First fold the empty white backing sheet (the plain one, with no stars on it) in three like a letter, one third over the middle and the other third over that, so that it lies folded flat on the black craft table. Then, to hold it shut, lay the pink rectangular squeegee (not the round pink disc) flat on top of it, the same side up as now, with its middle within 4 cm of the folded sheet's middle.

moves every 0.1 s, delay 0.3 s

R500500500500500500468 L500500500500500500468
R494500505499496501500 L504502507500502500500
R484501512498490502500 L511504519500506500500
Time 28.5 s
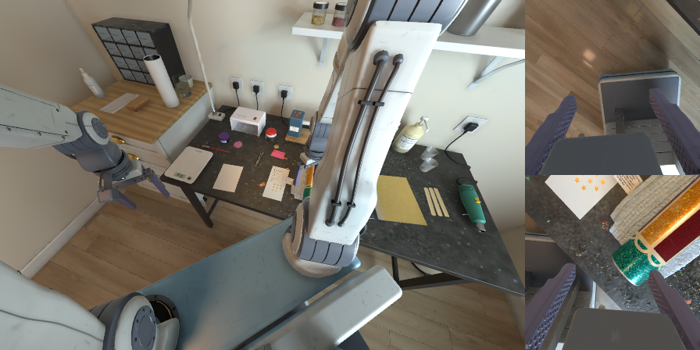C553 R545633344500600500590500544080e539504310 L423611309500600500590500544080e443500256

R472503521497481504500 L519508534500509500500
R462504529496473506500 L525512545500511500500
R456505533496467509500 L529515552500511500500
R453506535496465510500 L531518554500511500500
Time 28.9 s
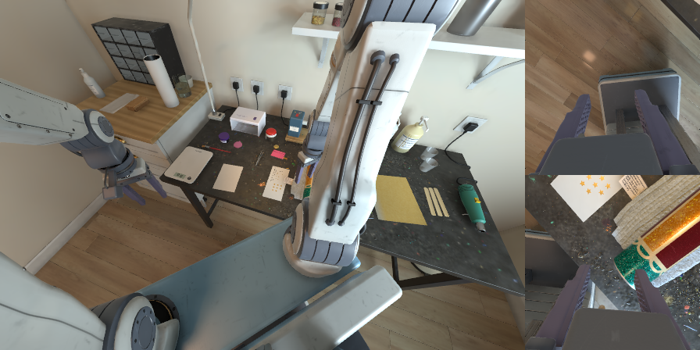C553 R541633347498600498585502553048e537505313 L426612314500600500592500539048e442501260

R453506535496464511500 L531519555500511500500
R453506535497464512500 L530521554501511499500
R453507535498464513500 L530524553501511499500
R453508535499464514500 L529526552501511499500
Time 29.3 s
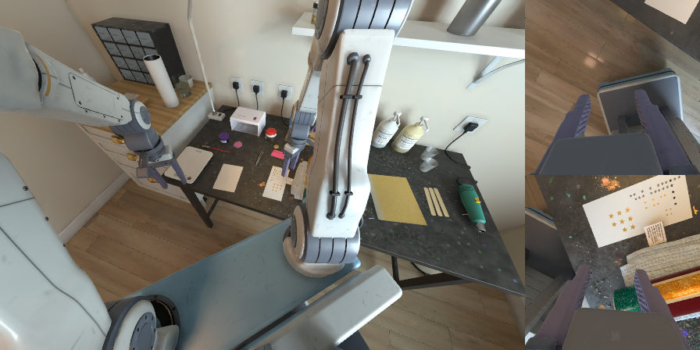C553 R525635359490599490557513581048e532511323 L436618332500600499596501527048e444507276

R454509535500464514500 L529529551501511500500
R454510534501464515500 L528532550501511500500
R454511534502465515500 L527536547501512500500
R455513534503466516500 L525539545501512500500
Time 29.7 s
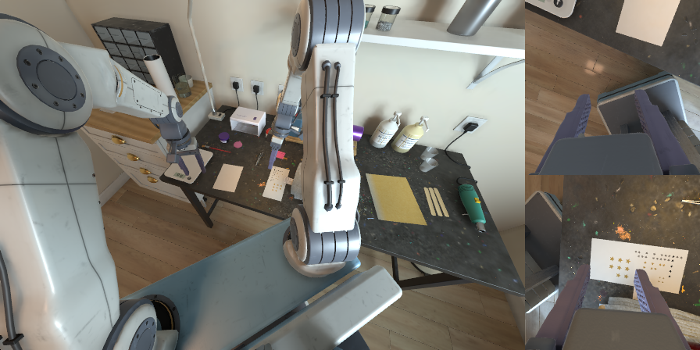C553 R508638372480596481510522597048e527521334 L447627352500600499599500513048e448518291

R455516534503466517500 L523543542500511500500
R457519533504466518500 L522547538500511500500
R460523530504468518500 L519549533501511500500
R465526526505472516500 L516549527501511500500
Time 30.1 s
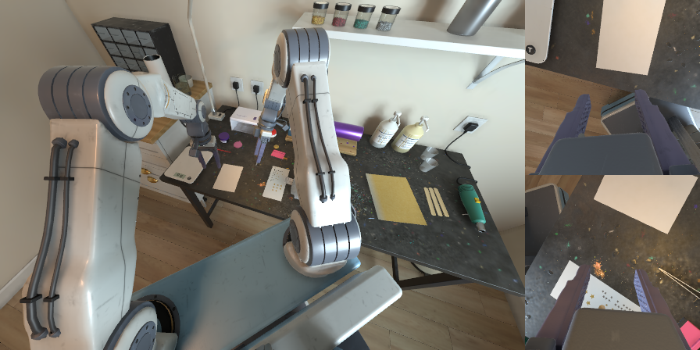C553 R494642382473593474472518594048e521534344 L454639365500600499600500501048e452534305

R474527519504477514500 L511543521501511500500
R482526513504483511500 L508536516501511499500
R491520507503489507500 L505524510501509499500
R496511503502495504500 L503513505
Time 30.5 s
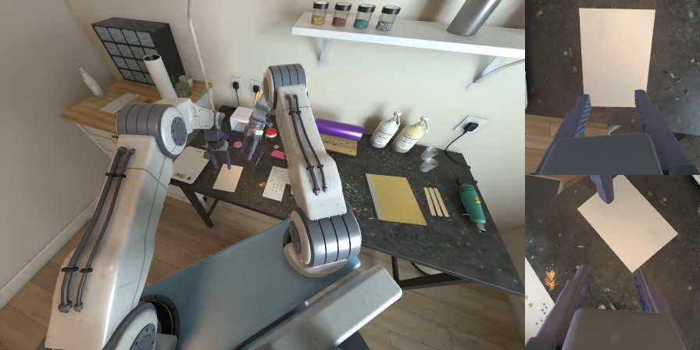C553 R481650391466588467439506579048e516553353 L460655375500600499599500488048e456553314

L501505501500502500500
L500501500
R501500500500500500500
hold
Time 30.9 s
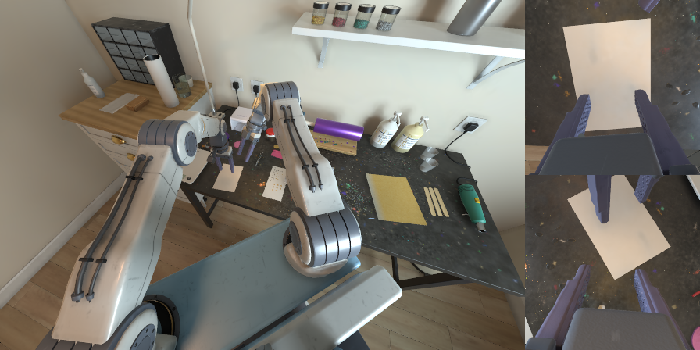C553 R479656393464587466431500573048e515560355 L461662378500600500598500480048e456560316

hold
R500500500 L500508500
L499520500
L499529499
L499529499
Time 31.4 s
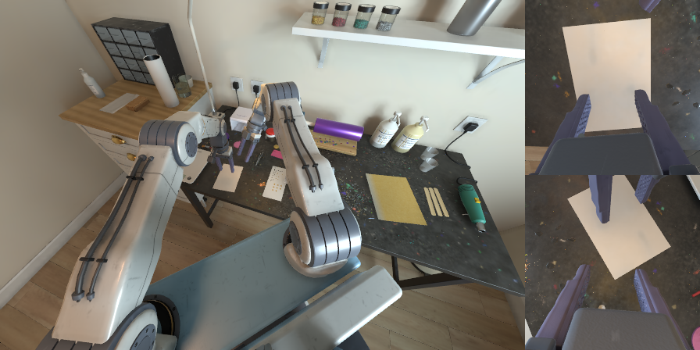C553 R479656393464587466431500573048e516560355 L461662378500600500598500480048e456560316

L500524500
L500519500
L500514500
L500509500
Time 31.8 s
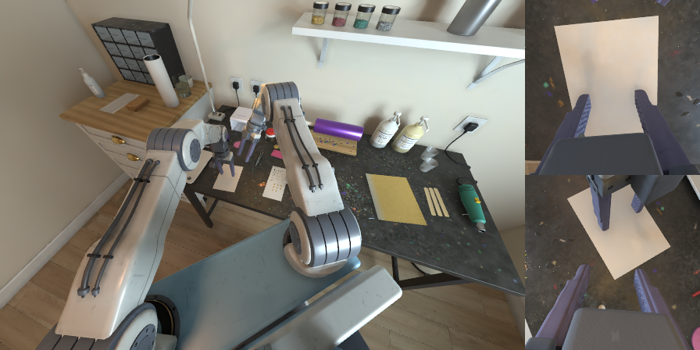C553 R479656393464587466431500573048e516560355 L461672378500600499598500480048e456567317

L500506500
hold
hold
L500504499500502500500
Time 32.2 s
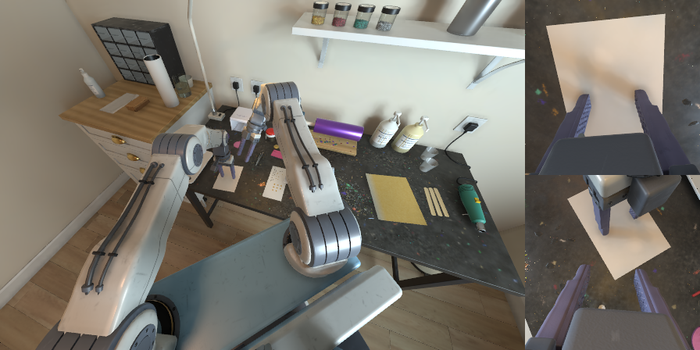C553 R479656393464587466431500573048e516560355 L461675378500600500598500480048e456570318

L502503500500513500500
L505502500500526500500
L507502500500536500500
L507502500500539500500
L506502501500535500500
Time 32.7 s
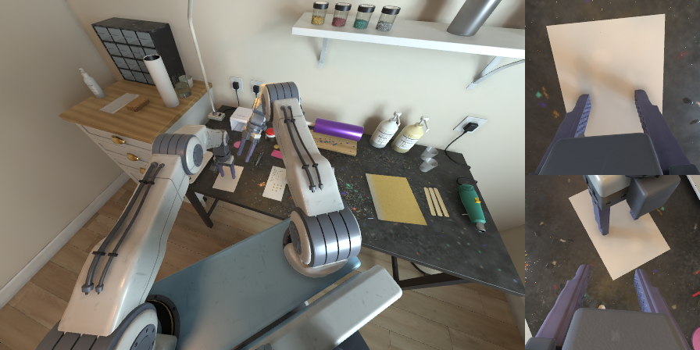C553 R479656393464587466431500573048e516560355 L462675378500600500593500463048e457570317

L505501501500529500500
R500499500 L503496500500519500500
R498498499 L500489497
R490500490 L489479489
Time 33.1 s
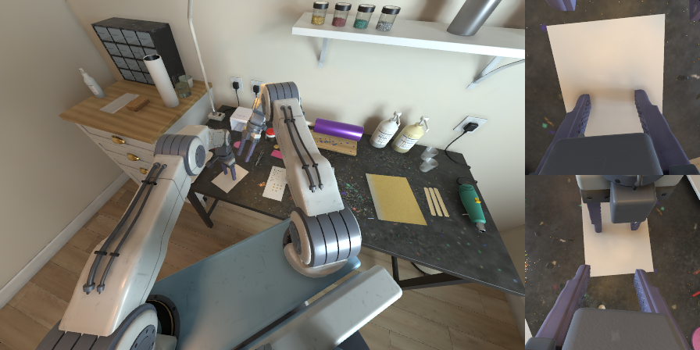C553 R479656393464587466431500573048e516560355 L464675379500600500572500431048e458571317

R480505481 L477473479
R476515477 L466477469
R477523479 L462486464500500500460
R485528486 L465495466499500500460
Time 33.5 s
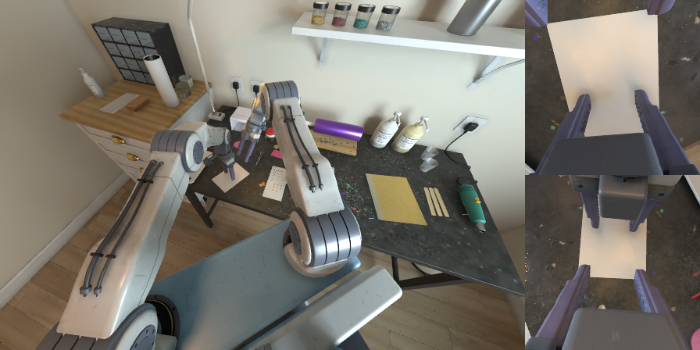C553 R477656390464587466431500573048e514558354 L461669376500600500568500427048e456562316

R491526491 L471500472499500500466
R496518496 L481502482
R499509499
R500503500
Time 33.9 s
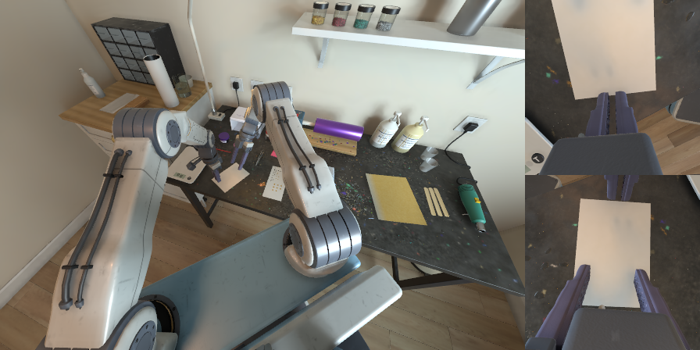C553 R470665384464587466431500573048e510561353 L448666363500600500569500427000e449550313

hold
hold
hold
hold
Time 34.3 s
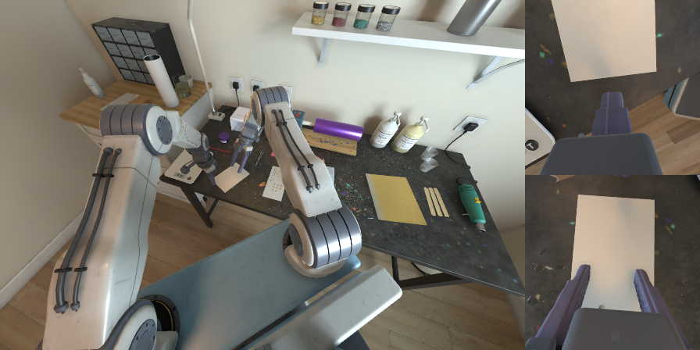C553 R470666384464587466431500573048e509562354 L447667362500600500569500427000e448549312

R499509500500498500500 L501510499500498500500
R499518501500497500500 L502520498500497500500
R499522501500497500500 L502525498500497500500
R499518501 L501521500
R499512500 L500514500
R500508500 L500509500
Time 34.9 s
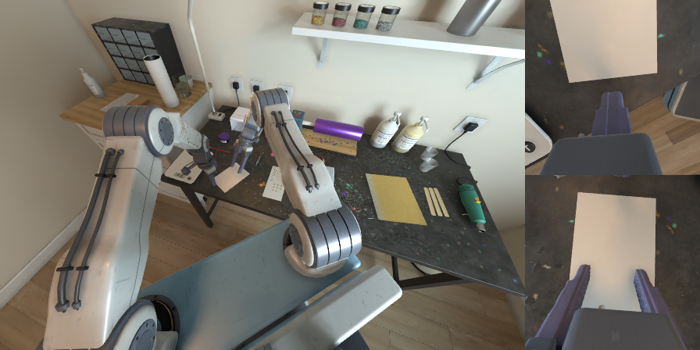C553 R470671384465587465430500571048e509567354 L447672362500600500570499429000e448552314

L500505500
hold
hold
L505503505499500501500
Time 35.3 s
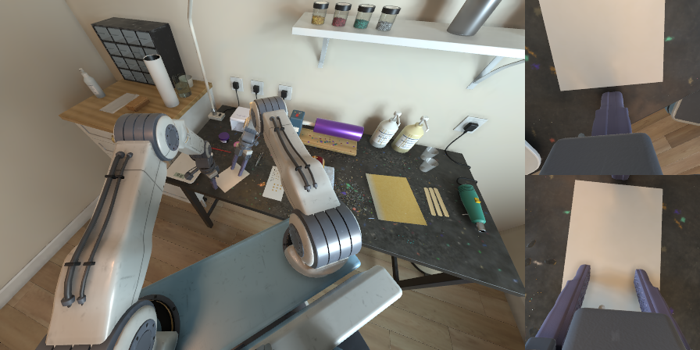C553 R470674385465587465429500571048e508570355 L447675362500600500571500429000e448555315

L510502510
L512499511504500496500
R500502500 L510494509509500490500
L507485506514500486500
L506476507516500484500
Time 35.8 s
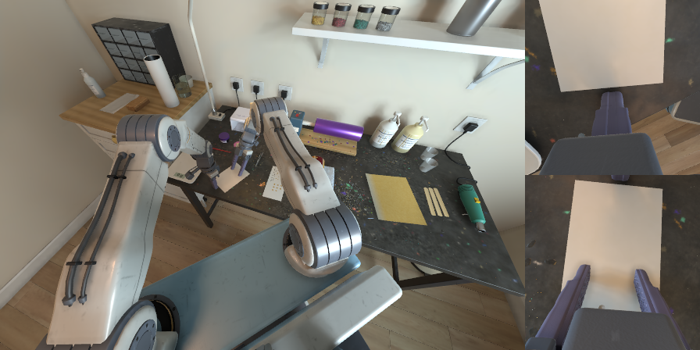C553 R470674385464586465429500571048e509570355 L449675363499600499571500429000e450557315

L508470510516500485500
L510469512514500487500
L512471514510500490500
L513476514507500493540
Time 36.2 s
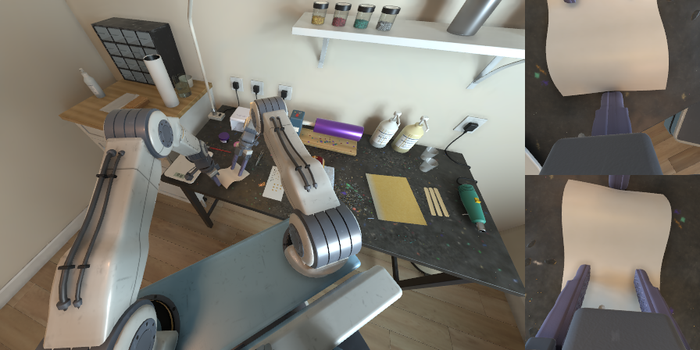C553 R470674385464586465429500571048e509570355 L452669366517597517571500429000e444548312

R501502500 L510484511504500496540
L506492506502500498539
hold
L501500500
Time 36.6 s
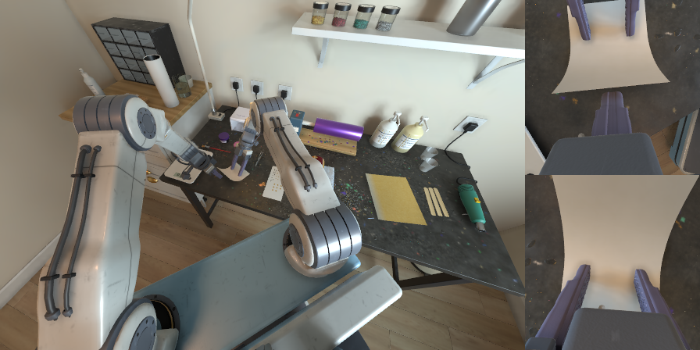C553 R470674385465587465429500571048e508570355 L456660371526593526571500430039e443543309

hold
R500502500
hold
hold
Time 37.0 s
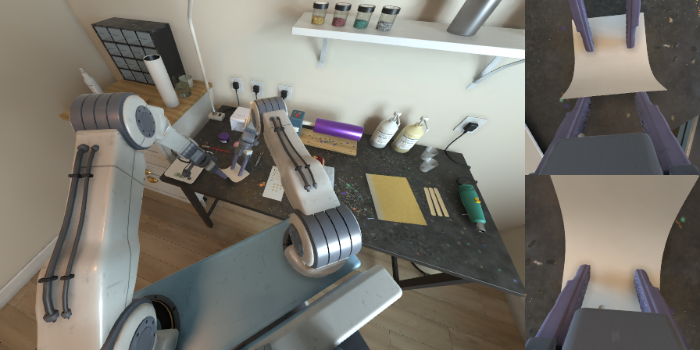C553 R470674385464586465429500571048e509570355 L457660371526593527571500430048e444542309

L506501505495500504500
L511502510490500509500
L517506516486500514500
L517511518485500516500
L514517517485500516500
L510522513486500516500
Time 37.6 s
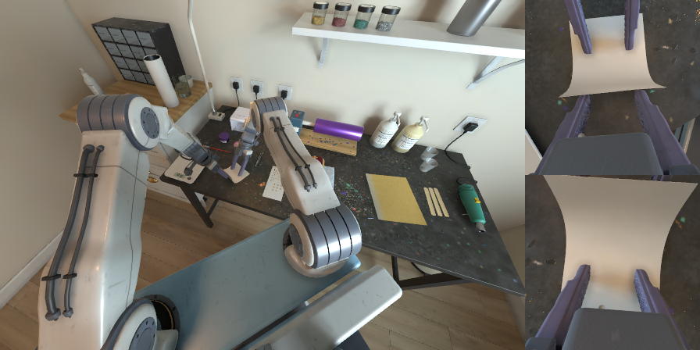C553 R470674385464587465429500571048e508570355 L460660374520596518571499429048e448546311

L505525507490499512500
L502526503
L500523501
L500518500500500500500
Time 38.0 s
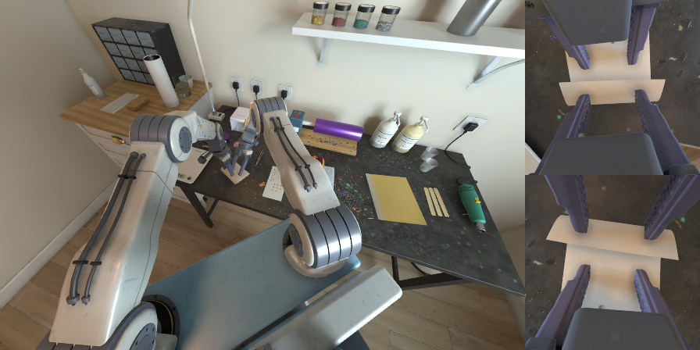C553 R470674385465587465429500571048e508570355 L464666378504600503570499429048e457563316

L498505498
L494493495
L488488489
R500503500501500499500 L483492483
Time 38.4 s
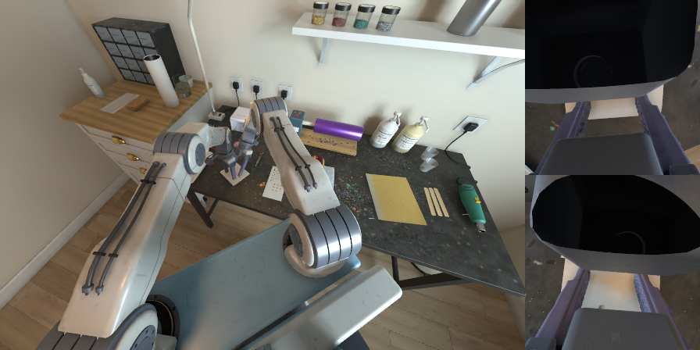C553 R470674385465587465429500571048e509570355 L464673378500600500571500430048e458570317

R500503500504500495500 L484502484
R501503500509500491500 L489511489
R503500502513500486500 L495514496
R507496506516500484500 L498513499
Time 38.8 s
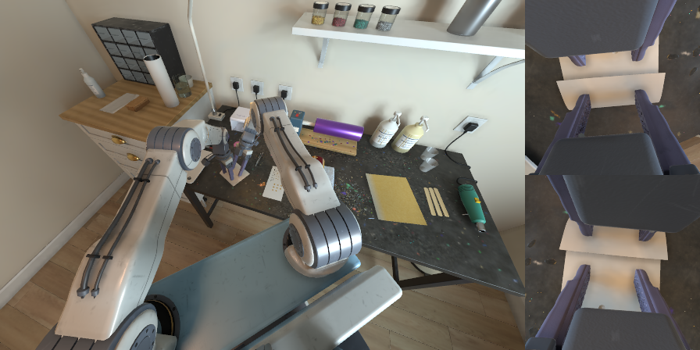C553 R470674385465587465429500571048e508569355 L460670375500600500571500430048e455562316

R515492515517500483500 L500507500
R523490523517500483460
R527495527516500483460
R525502525515500484463
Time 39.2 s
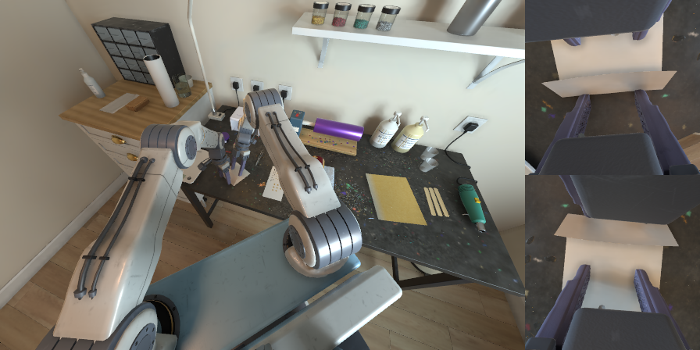C553 R471673386479595478429500571048e503559351 L458675373500600500571500429048e455564317

R517508517512500489500 L500501500
R509511509507500493500
R502510501
R497508497
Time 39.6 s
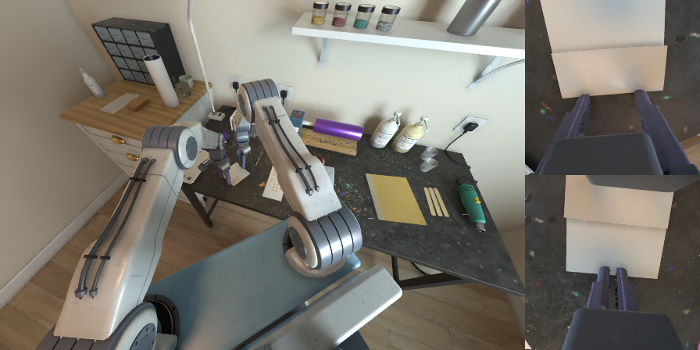C553 R479672394497600497429500571000e501556349 L458675373500600500571500430048e455564317

R493504494
R490502491
R490500489495500505500
R492496490489500511500
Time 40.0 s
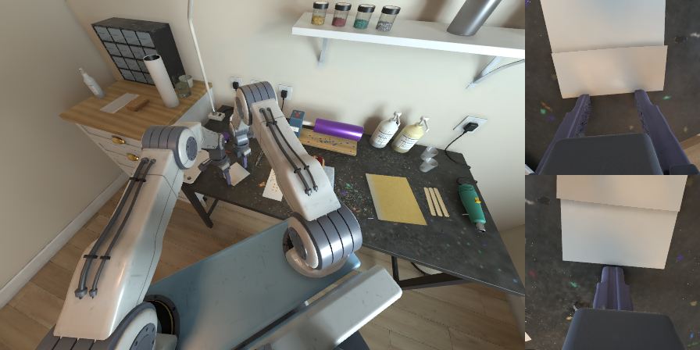C553 R480675395501600501429500571000e500557349 L458675373500600500571500429048e455564317

R494491493485500515500
R494485495484500517500
R492480494483500517500
R491477492483500518500
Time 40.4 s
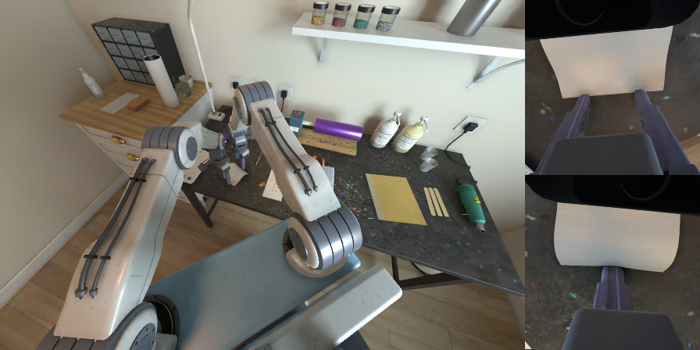C553 R477674392493599492429501571000e502558350 L458675373500600500571500430048e455564317

R489477490484500517500
R488479489485500516540
R491485491489500511540
R495493495494500506539
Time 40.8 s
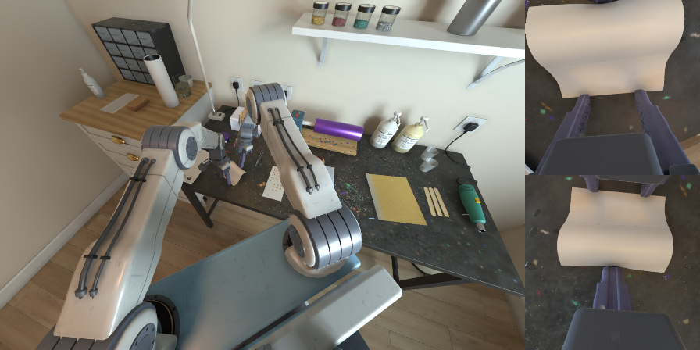C553 R475667389473593473429500571000e508560353 L458675373500600500571500429048e455564317

hold
R500500500
hold
hold
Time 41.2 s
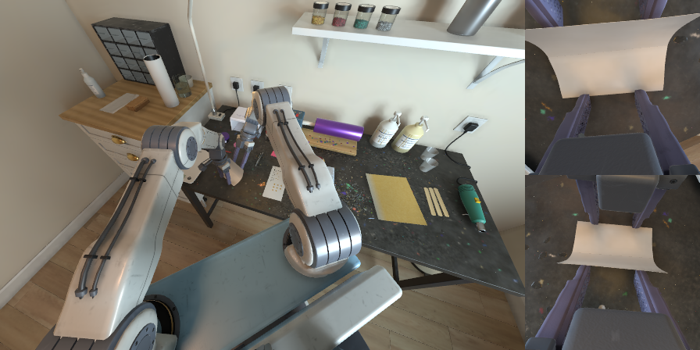C553 R472663387465587465429500571048e511563354 L458675373500600500571500429048e455564317

R494498494
R488498488
R482500482
R481505480
R482510482
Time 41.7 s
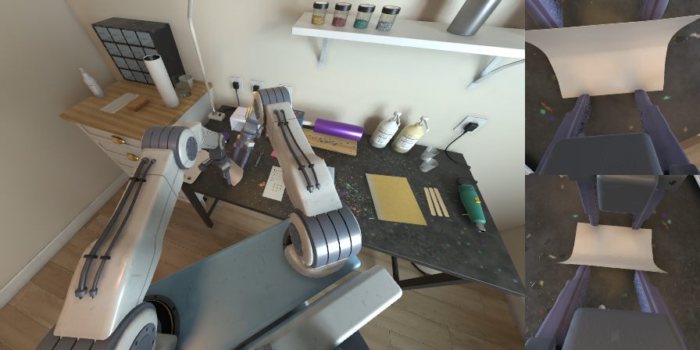C553 R471663386465587465429500571048e510561354 L458675373500600500571500429048e455564317

R485513486
R491517491
R496520496
R499519498
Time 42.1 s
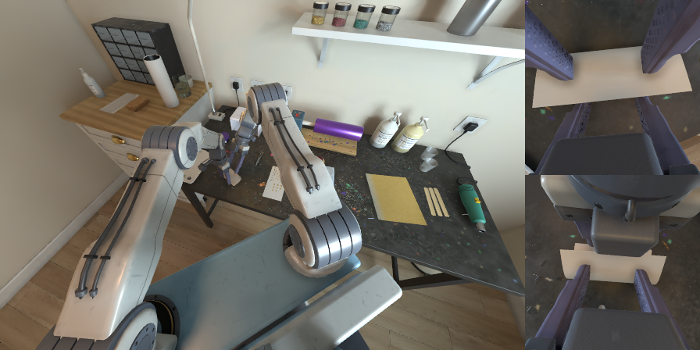C553 R465665379465587465429500571048e505560352 L458675373500600500571500430048e455564317

R500515500
R501504502502500499500
R503494504503500497500
R508489508506500494500
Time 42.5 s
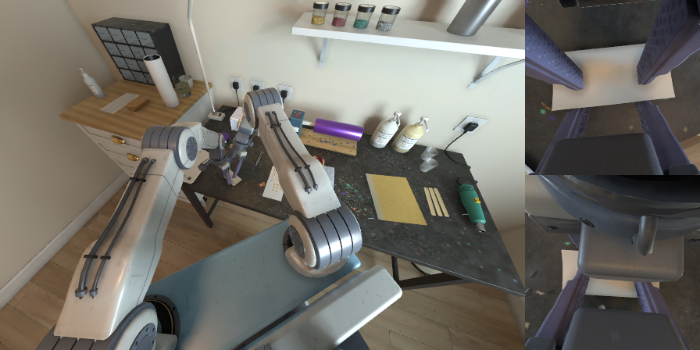C553 R464671378465587465429500571048e504564352 L458675373500600500571500430048e455564317

R512493512508500492500
R511503510507500493500
R507511506505500495500
R502514502
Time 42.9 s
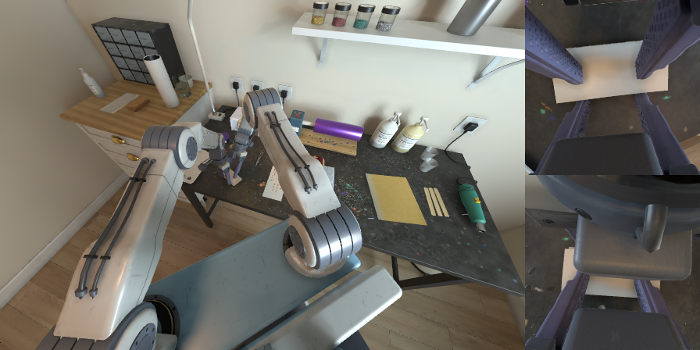C553 R465670380468589468429500571048e504560351 L458675373500600500571500430048e455564317

R500512501
hold
hold
hold
